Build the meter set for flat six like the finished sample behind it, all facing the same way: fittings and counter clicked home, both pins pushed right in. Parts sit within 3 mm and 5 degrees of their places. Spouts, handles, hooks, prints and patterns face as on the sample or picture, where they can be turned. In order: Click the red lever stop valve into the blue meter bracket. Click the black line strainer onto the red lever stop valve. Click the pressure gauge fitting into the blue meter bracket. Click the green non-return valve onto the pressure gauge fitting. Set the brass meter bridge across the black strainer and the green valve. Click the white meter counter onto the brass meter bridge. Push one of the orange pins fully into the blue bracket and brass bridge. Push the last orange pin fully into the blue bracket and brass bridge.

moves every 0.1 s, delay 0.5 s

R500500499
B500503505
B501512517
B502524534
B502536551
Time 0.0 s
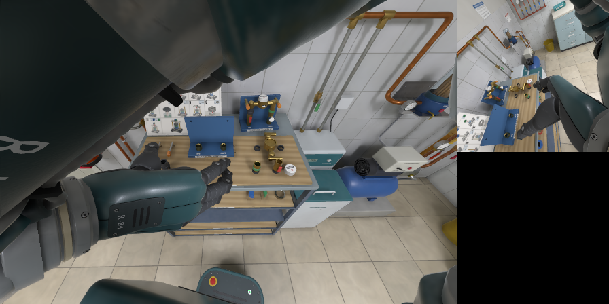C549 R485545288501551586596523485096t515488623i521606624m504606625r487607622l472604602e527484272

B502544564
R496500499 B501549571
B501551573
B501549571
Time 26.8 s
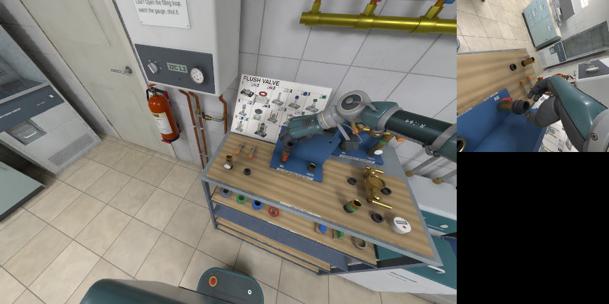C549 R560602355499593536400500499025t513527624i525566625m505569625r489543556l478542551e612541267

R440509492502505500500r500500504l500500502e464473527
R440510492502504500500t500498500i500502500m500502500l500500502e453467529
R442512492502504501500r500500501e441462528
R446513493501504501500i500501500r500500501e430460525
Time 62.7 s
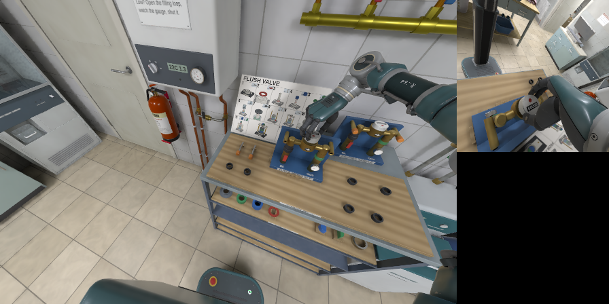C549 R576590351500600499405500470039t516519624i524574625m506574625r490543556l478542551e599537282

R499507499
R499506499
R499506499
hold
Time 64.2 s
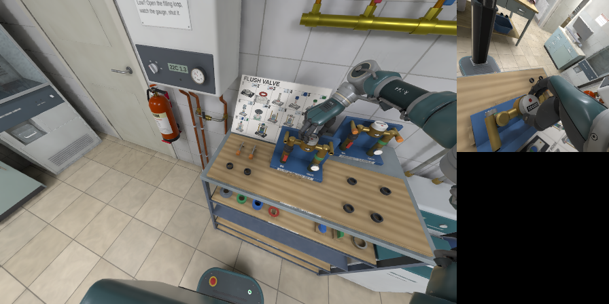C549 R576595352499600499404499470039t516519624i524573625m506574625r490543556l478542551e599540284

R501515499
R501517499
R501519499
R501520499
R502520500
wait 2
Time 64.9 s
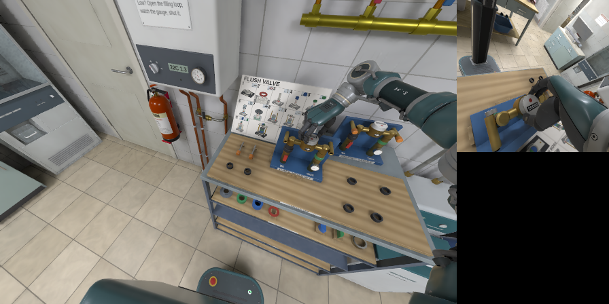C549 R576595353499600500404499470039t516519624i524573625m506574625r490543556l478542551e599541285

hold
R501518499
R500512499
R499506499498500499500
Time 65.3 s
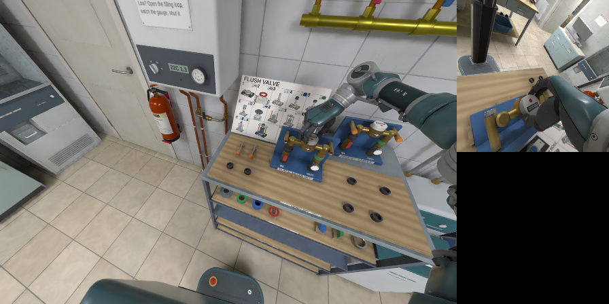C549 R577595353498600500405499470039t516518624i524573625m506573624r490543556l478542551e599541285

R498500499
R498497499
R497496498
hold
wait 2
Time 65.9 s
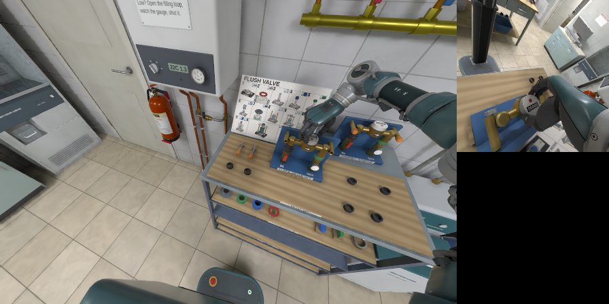C549 R576595352499600499404499470039t516518624i524573625m506573625r490543556l478542551e599541284

Rt501521496i499490498m500490497
R498496499t500500499i500499500m500499500
Rt500499500i500501500m500501500
R499495499t500499500i500502500m500502500
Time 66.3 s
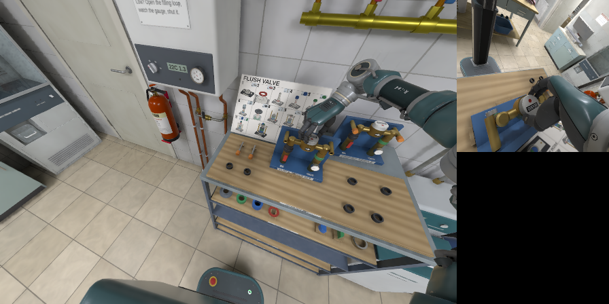C549 R575594351499600498405499470040t516518624i524573625m506573625r490543556l478542551e599540283

R499492498t500499500i500502500m500502500
R499491498t500499500i500503500m500503500
R499487499t500495500i500506500m500506500r500500503l500499503
R499486499t499497500m500504500r500499503
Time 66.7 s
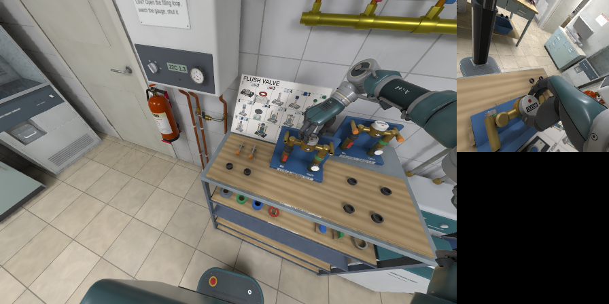C549 R575594351499600498405499470042t516516624i524573626m506574626r490543556l478542551e599540283

R498489499i499503500r500498507l501498506
Rt499501501r500499504l501499504
Rr500499503l500500503
Rt500501500r500500502l500500502
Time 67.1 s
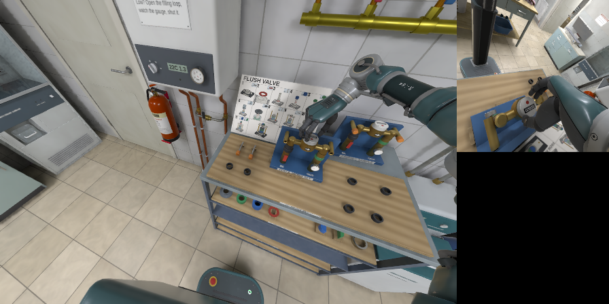C549 R576591351499600499405499470047t516515624i524576626m506577626r490543556l478542551e599539283

Rr500500502
Rr500500502
Rr500500502l501500501
Rr500500502
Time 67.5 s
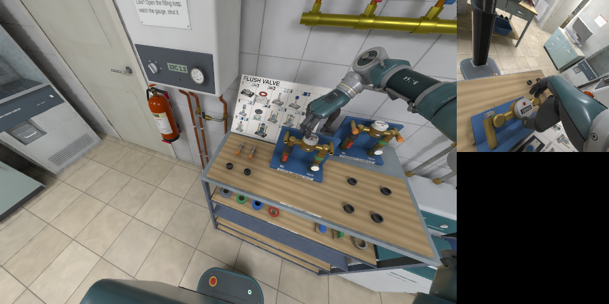C549 R575587351499600499405499470053t515512625i523580626m506580626r490541562l478540557e598537283

R499500498
Rl500499501
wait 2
Rt500499500i500501500
Rt500494501i498508501m499489495
R498500499t500485501i495517501m499473480
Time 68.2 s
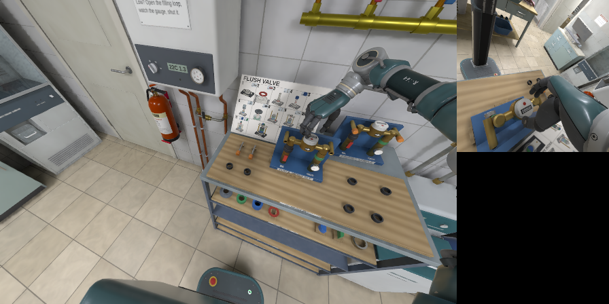C549 R575587351499600498405499470052t515513624i523580626m506580626r490541565l479540559e598537283

Rt500479500i494521499m499467462
Rt500481498i494517497m500476457
Ri498509498m501490469
Ri497504499m501497486
Rm501499495
Ri499500500
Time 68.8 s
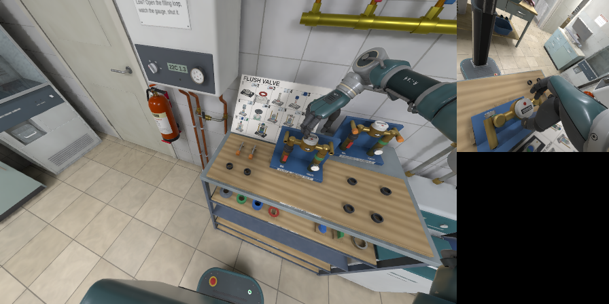C549 R576587351499600498405499470056t515507625i522589627m506568619r490541566l478539560e599537283

Rm500500499
R495497499501496499500t500505501i500496501
R489495501502490499500t500510501i499490501
R481496502503482498500t500511501i499488501
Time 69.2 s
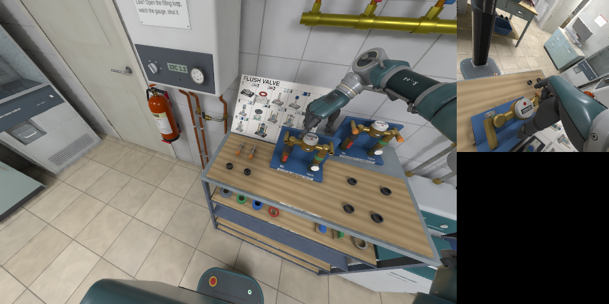C549 R575588351499600498405499470071t515488623i517605624m506544576r490541566l478539560e598537283

R473502504504475497500t500513500i500490500
R468507505505470496500t500512500i500490500
R467510505505468495500t500512500i500489500e472498520
R467512504505468495500t500513500i500489500
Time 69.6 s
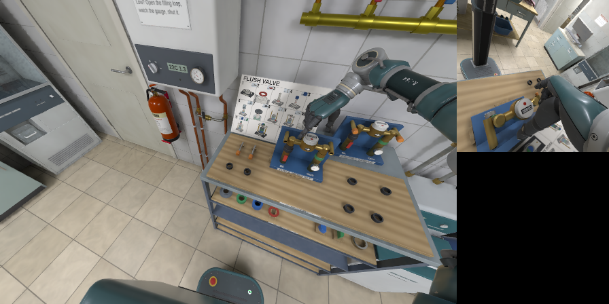C549 R575587351500600499405499469070t515489623i515604624m506544574r490541566l478539560e598537283

R467513504505467494500t500512500i500490500
R468515504505468493500t500510500i500488500
R468515505505468492500t500508500i500495500
R467515505504468491500t500501500i500494500
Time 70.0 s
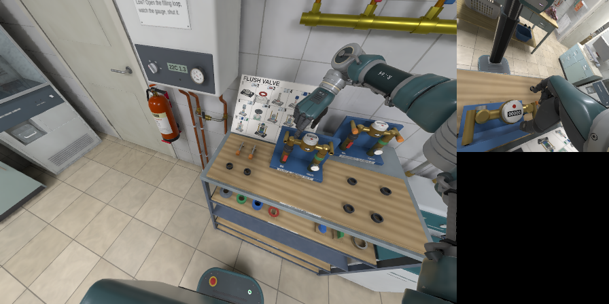C549 R566588353503600505420505440047t515504624i515590626m506544574r490541566l478539560e591536289

R466515505504468491500t500502500
R467516505503469490500i500495499
R468517505503469489500t501510498i501489497m500500498r500500498l501501498
R467517505503469488500t500501500i500498500m500500499r500499500l501500500
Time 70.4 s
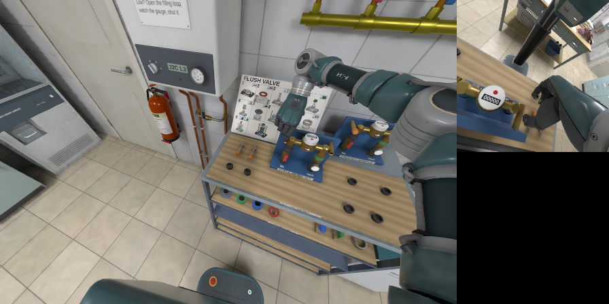C549 R554594356506599515455516412026t515518624i515576626m506544574r490541566l478539560e580536296

R467517505503469488500t500501500i500502500m500500501
R467518505502470487500t500497501m500500501r500500501
R468519505502470486500i500503500e465512508
R467521505502470485500e469525508
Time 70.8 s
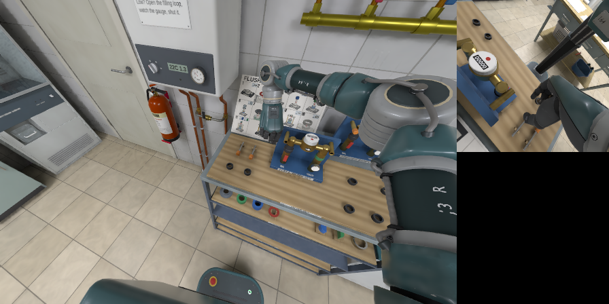C549 R541600359510597524500524403020t515522624i515570626m506543574r490541566l478539560e568536302

R468522506502471485500e473534507
R469524507501472485500e472536505
R471526507501473485500e472534503
R476526506501478487500
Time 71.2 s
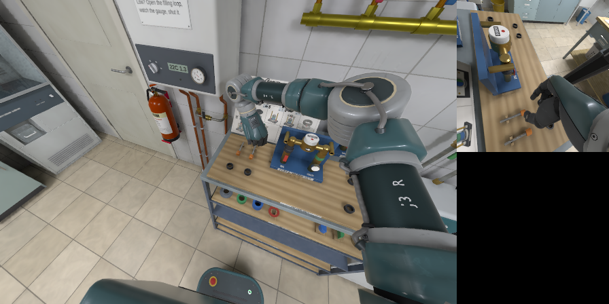C549 R529608362514594533545523414017t515524624i515569625m506543574r490540566l479539559e555537306

R485523505502486491500e484530499
R493515504501493495500e492522498
R499508501e497513499
R500501500501499500500
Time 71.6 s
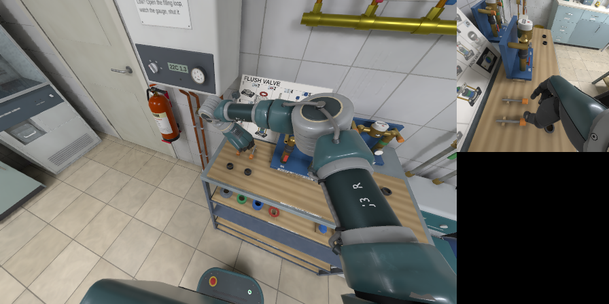C549 R516617365518590541580511441018t515524625i515570625m506543574r490540566l479539559e543548308

hold
hold
R503509499500500500500t500502500i500501500e502511499
R506519500t500507499i500496500m500500499l500500499e503520498
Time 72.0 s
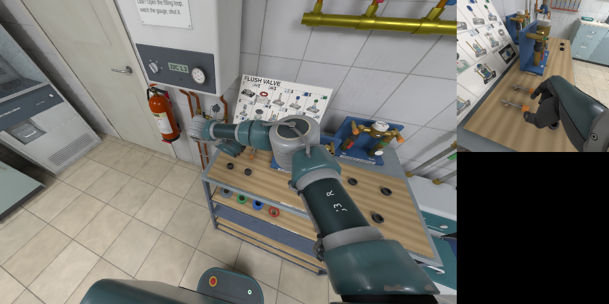C549 R510626368520587545592500460018t515524625i515570625m506543574r490540566l479539559e536559308

R507525501t500502500i500499500m500500501l500501500e502527497
R505522503t500503499i500498500m500500501l500501500e499526496
R502518503t501508498i501493498m500500498r500500498l500500499e496522496
R501514502t500501500i500499500m500501500r500500501l500499500e496516496
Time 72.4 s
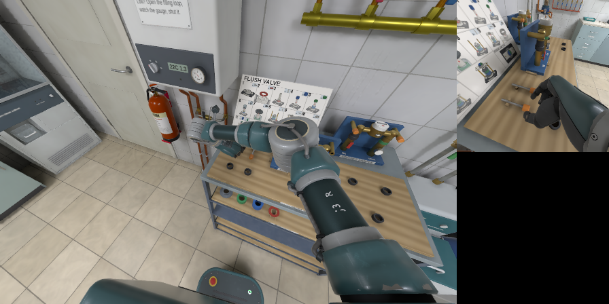C549 R510626368520586546592500461018t515524625i515570625m506543574r490540566l479539559e536559308

R500508501t500504499i500496499m500500499r500500499l500500499
Rt499494501i499503501m500500501r500500501l500500501
Rt499493502m500500501
Rt499492502
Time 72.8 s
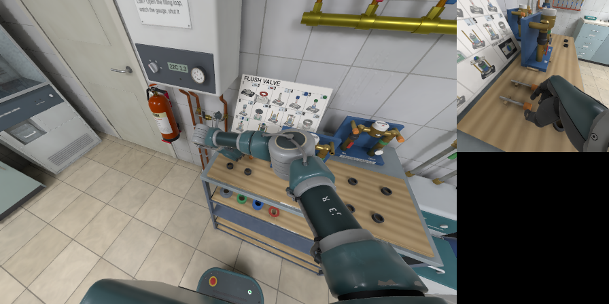C549 R512634369519587546592500461013t515528624i515568625m506543574r490540566l479539559e537568307

Rt498492502
R500500499t498492501i499502501
R499498499t499498501i500499501e501503499
Rt499503500i500496500e500504499
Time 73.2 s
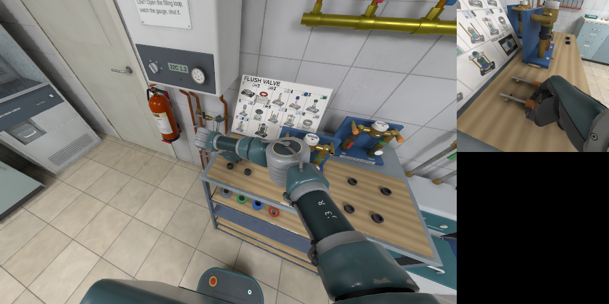C549 R512639370519587546592500461008t516532623i516565624m506543573r490540565l478539559e536573306

Ri501493500
R500499499t500507500i501493500
Rt500505500i500494500
Rt500502499i500496499
